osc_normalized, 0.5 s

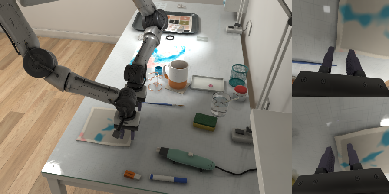R 463 59 50, 0 0 -100, -65 -76 0, 32. L 329 176 51, 0 0 -100, -66 -75 0, 32. Base. Camera 1205 -339 889, -66 43 -61, 54 84 1

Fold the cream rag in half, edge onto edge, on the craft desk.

[-0.001, 0.000, -0.059, 0.000, 0.000, 0.000, 0.31, -0.002, 0.002, -0.072, 0.008, 0.007, 0.003, 0.33, 0.000, 0.000, 0.000]
